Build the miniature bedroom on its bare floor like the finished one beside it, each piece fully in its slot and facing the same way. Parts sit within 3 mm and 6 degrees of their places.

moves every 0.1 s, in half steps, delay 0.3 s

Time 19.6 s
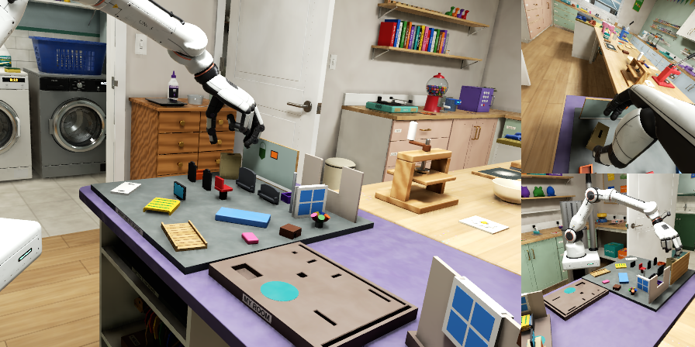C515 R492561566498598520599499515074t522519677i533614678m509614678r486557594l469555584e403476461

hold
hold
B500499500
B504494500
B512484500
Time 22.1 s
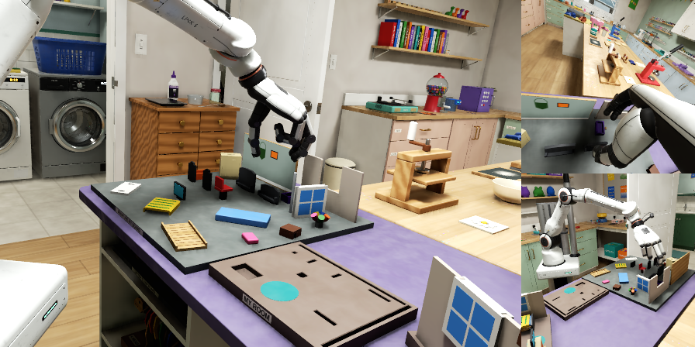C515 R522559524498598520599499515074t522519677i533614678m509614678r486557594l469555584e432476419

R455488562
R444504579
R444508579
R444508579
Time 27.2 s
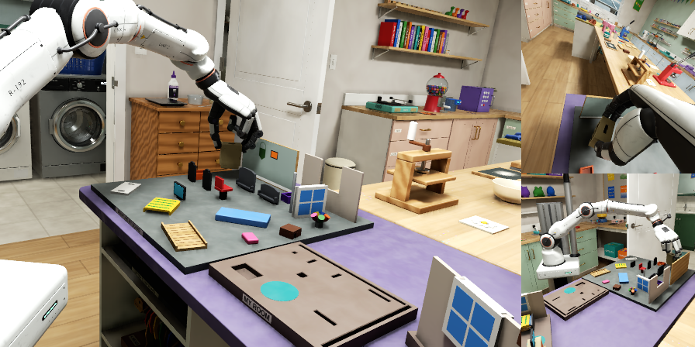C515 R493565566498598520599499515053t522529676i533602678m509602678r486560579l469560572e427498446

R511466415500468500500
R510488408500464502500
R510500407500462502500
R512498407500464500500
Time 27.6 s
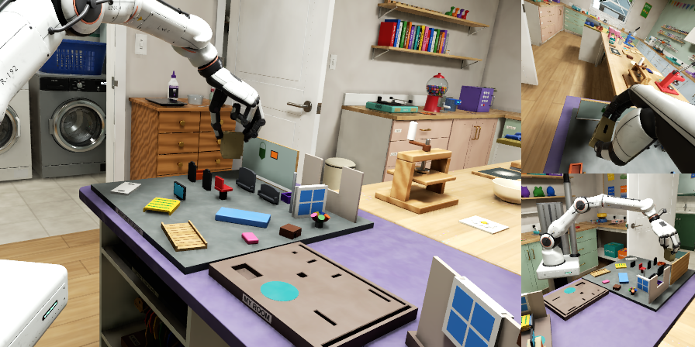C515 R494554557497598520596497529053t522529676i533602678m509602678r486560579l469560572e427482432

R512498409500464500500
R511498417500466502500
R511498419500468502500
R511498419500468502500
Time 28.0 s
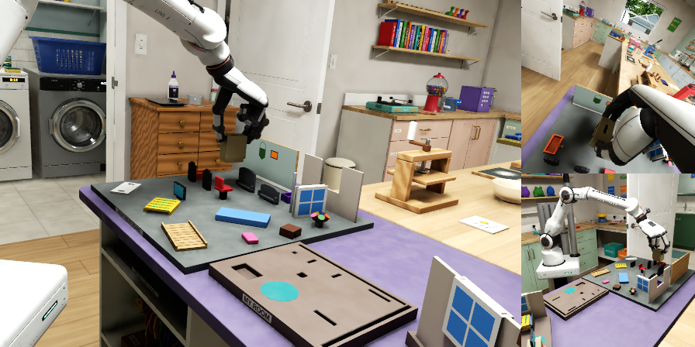C515 R496554537491598518584497555053t522529676i533602678m509602678r486560579l469560572e426471414

R510498421500468502500
R511500419500466502500
R509500416500466502500
R509500412500464502500
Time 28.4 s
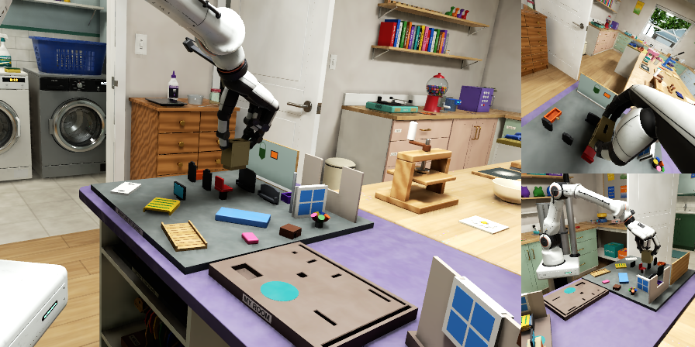C515 R499555517487598515565497576053t522529676i533602678m509602678r486560579l469560572e425466403

R509498412498462504500
R512500409498460504500
R510500407500460504500
R508500408500462504500
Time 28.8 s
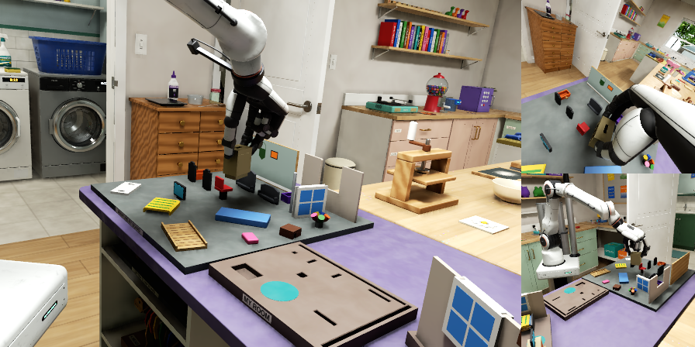C515 R500555501484598512546496589053t522529676i533602678m509602678r486560579l469560572e426464396

R509500410498462502500
R509500410498462502500
R509500410498460504500
R509500410498460504500
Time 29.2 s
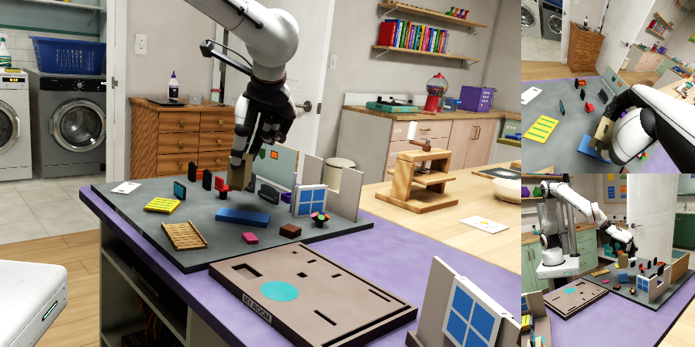C515 R502555481481598507519496598052t522529676i533602678m509602678r486560579l469560572e429465392

R509500410496462504500
R510500408496462504500
R507500410498462504500
R508500408498460504500
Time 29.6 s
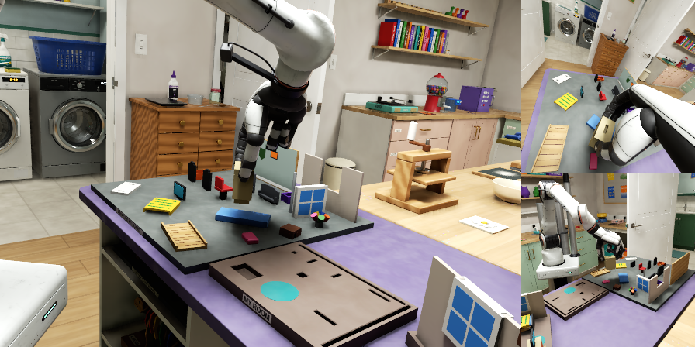C515 R504556462481598502490496599052t522529676i533602678m509602678r486560579l469560572e435466390

R510500408496460504500
R510502408496462504500
R507512416496466504500
R505532428496470504500
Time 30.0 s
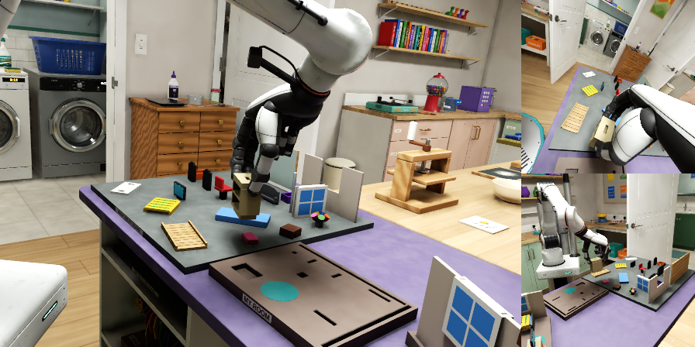C515 R506556442481598496462496592052t522529676i533602678m509602678r486560579l469560572e441469387

R503546448496478504500
R501544472496488504500
R499532490
R498518498
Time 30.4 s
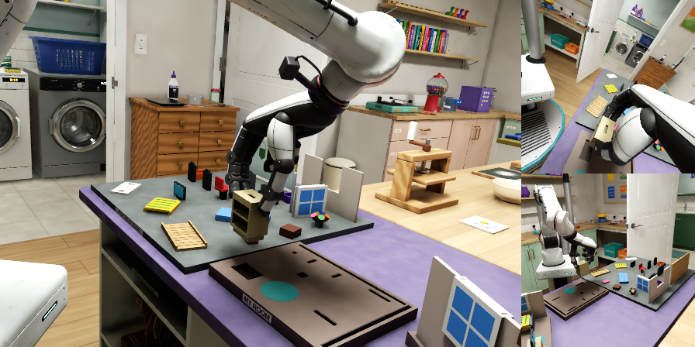C515 R508561425483598491441497581052t522529676i533602678m509602678r486560579l469560572e447472386

R498508498498498500500
R498502498
hold
hold
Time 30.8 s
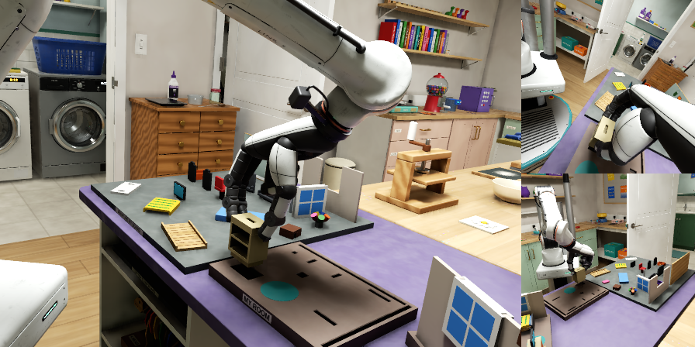C515 R508567423482598489439497579052t522529676i533602678m509602678r486560579l469560572e449473387

R498504500
R500512500
R500514500500502500500
R500512500
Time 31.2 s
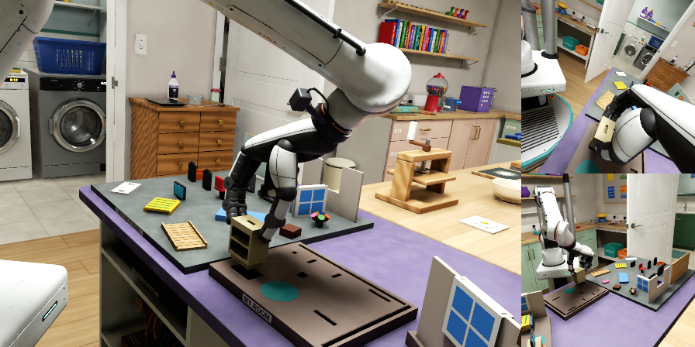C515 R509568423482598489438497578052t522529676i533602678m509602678r486560579l469560572e450473387

R498508500
R498504500
hold
R498500498
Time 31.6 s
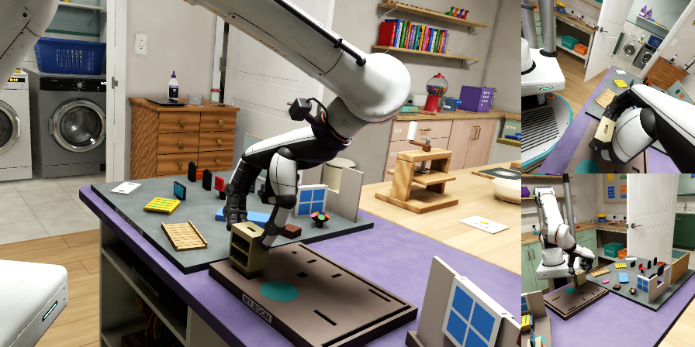C515 R509571423481598489439497579052t522529676i533602678m509602678r486560579l469560572e451474387

R498504498
R498508498
R498512498
R498514498
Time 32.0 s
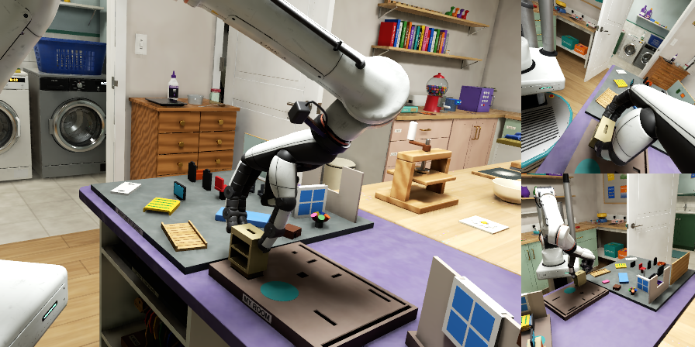C515 R509572423482598489439497579052t522529676i533602678m509602678r486560579l469560572e451474387

hold
hold
hold
R498502498t501515498i500492499m499492498r500501500
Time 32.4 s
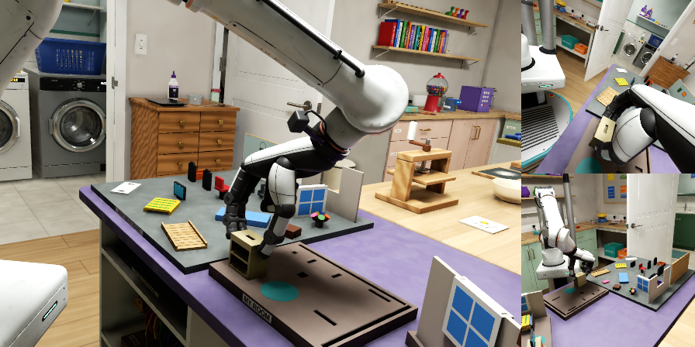C515 R509574423481598489439497579052t522529676i533603678m509602678r486560579l469560572e452475387

Rt500505499i500497499m500497499
Rt500499500i500501500m500501500r500499500
Rt500499500m500501500r500499500
Rt500498500i500502500m500502500
Rt500498500i500502500m500502500
Rt500495500i500506500m500507500r500500502l500499502
Rt499494500i500507500m500507500r500497504l500500504
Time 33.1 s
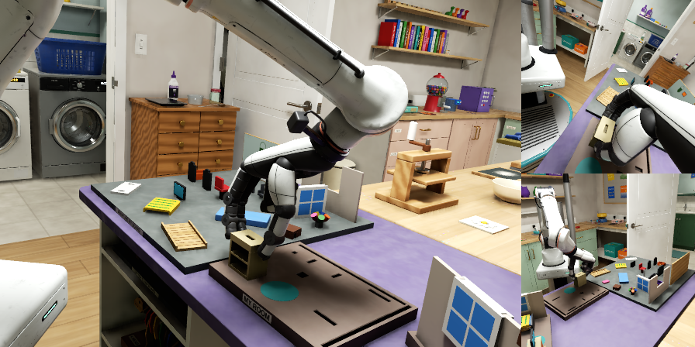C515 R509575424482598489439497579056t523527677i534604678m509604678r486560580l469560573e452475387

Rt499496500r500498508l500498505
Rr500499506l501497508
R498494500r500500504
R498478500r500500503l501499503
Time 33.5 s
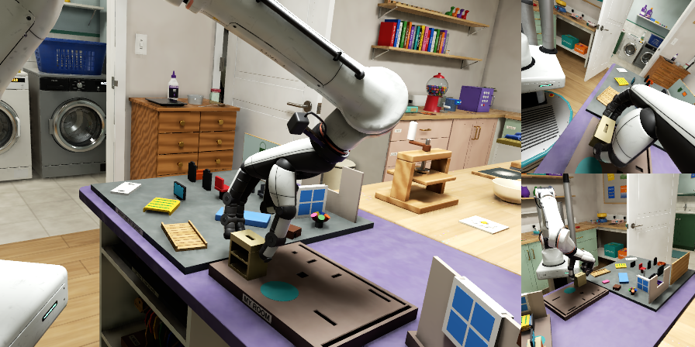C515 R509575423482598489439497579068t522521677i534611678m509611678r486558583l468559575e452475387

R496458502t500504500i500497500m500497500r500500506l501499503
R493440513500506498500t500510500i500491500m500491500
R489438533500512498500t500512500i500488500m500488500
R477458564502522498500t500511500i500488500m500488500
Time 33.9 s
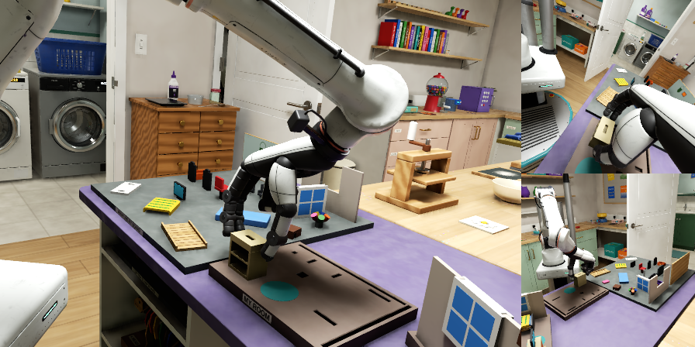C515 R509572424482598489439497579070t522521677i534612678m509612678r486557589l469556582e450474387

R469484589504532496500t500510500i500488500m500488500
R464498599504538496500t500509500i500488500m500488500
R461498601505538494500t500510500i500494500m500495500
R461498601505538494500t500503500i500495500m500496500
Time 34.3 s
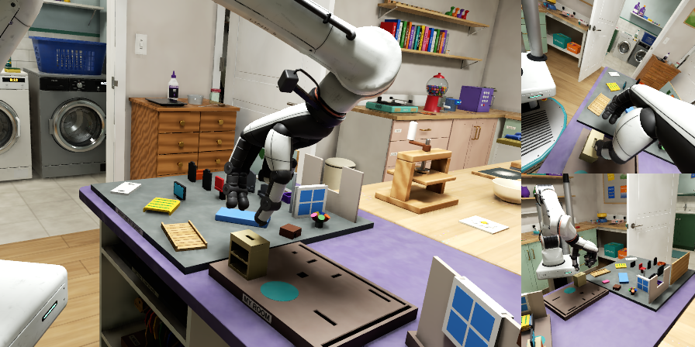C515 R506562434482598492449498586044t522533677i534599678m509598678r486557594l470555584e442469388

R464498599505538492500t499504500i500498500
R464498599505538492500t500501499m500497499
R463498601505538492500t500507498i499496499m500495498r499500497l500501498
R463498601505538492500t500501500i500499500m500499500r499500500l500500501
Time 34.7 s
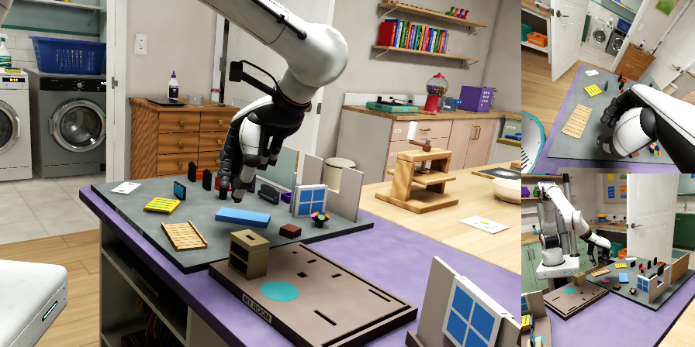C515 R498562457483598497474498597026t522542677i534589678m509590678r486557594l470555584e432465390

R463498601505538492500i500501500m500501501l500500501
R461498601505540490500r500500502
R464500597503538490500
R466498593503534492500
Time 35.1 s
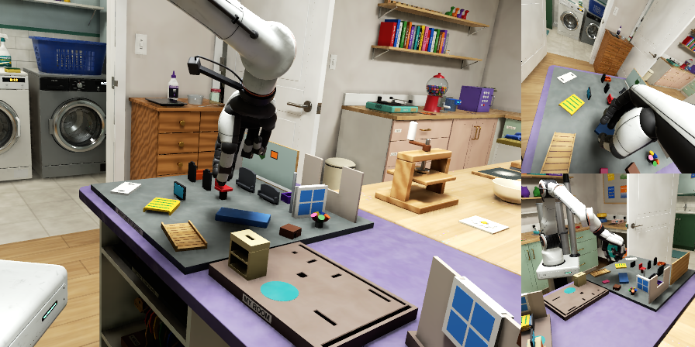C515 R491562479487599502502499600019t522546676i534586678m509586677r486557593l470555584e423463391

R469498589503532492500
R472498579503530492500
R472498574503526494500
R475498566503524494500
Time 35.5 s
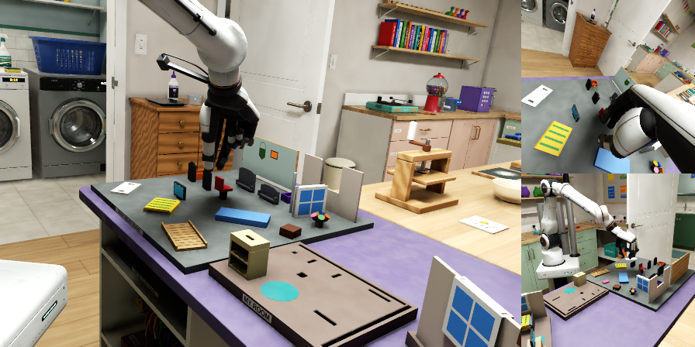C515 R484562500492600504529498596022t521544677i534588678m509588678r486557594l469555585e419463394

R475500566503524494500
R475498568501522494500
R475500566500522496500
R475500570500524496500
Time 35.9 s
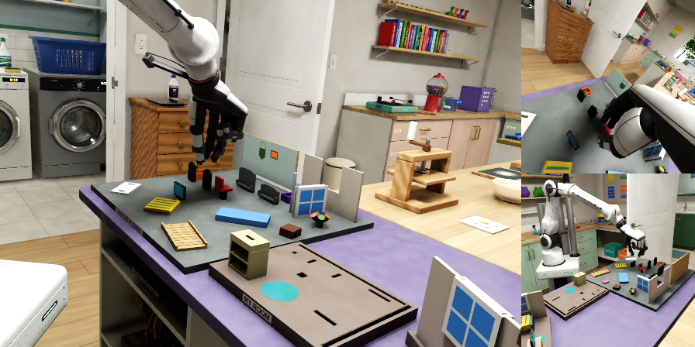C515 R479562516497600505548497588023t521544677i534588678m509588678r486557594l469555585e418464401

R472500579499528494500
R469502589499530494500
R469508587499530494500
R474514578498528496500
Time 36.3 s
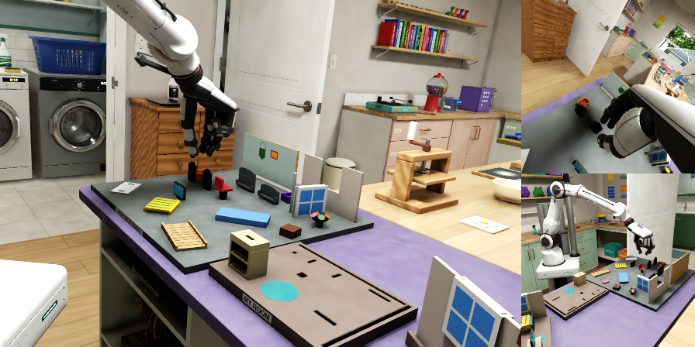C515 R473562534501600504565496576023t521544677i534588678m509588678r486557594l469555585e417468412

R483522550498518496500
R492526521500508498500
R498518504
R500510498
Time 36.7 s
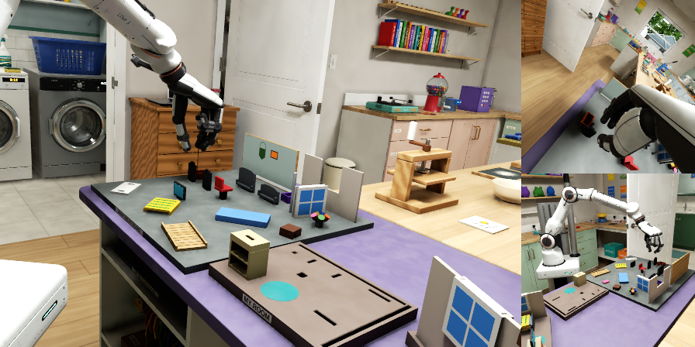C515 R468564550504600503578496562023t521544677i534588678m509588678r486557594l469555585e416477428

R500504498
hold
hold
hold
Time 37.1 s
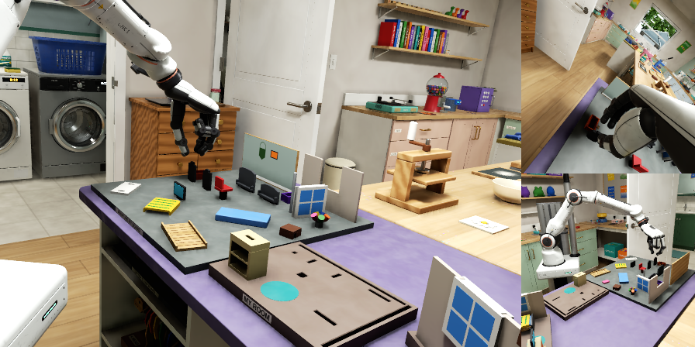C515 R468568551504600502579495561023t521544677i534588678m509588678r486557594l469555585e417478429

hold
R500510498
R500522498
R502534498
R500536496
R500534496500502500500
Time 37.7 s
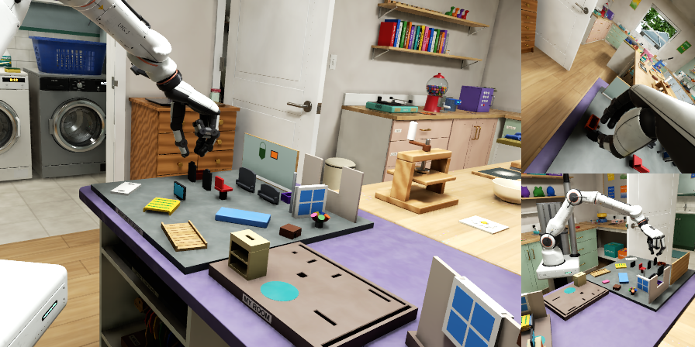C515 R468570551504600503579495561023t521544677i534588678m509588678r486557594l469555585e417478429

R500524498
R498514498
R498504498
hold
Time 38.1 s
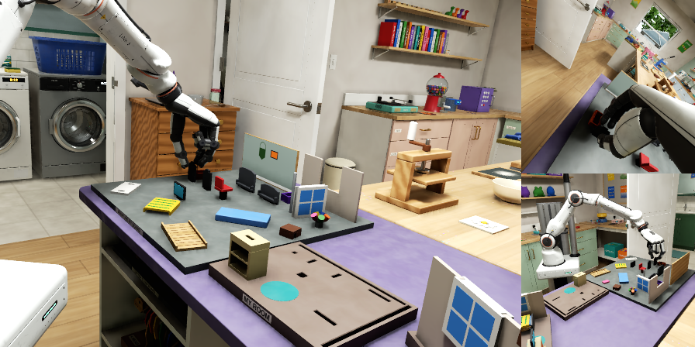C515 R468578551504600502579495561023t521544677i534588678m509588678r486557594l469555585e417480431

Rt500503500i500497500m500497500
Rt500505500i500495500m500494500
Rt500505500i500495500
Rt500505500i500495500m500494500
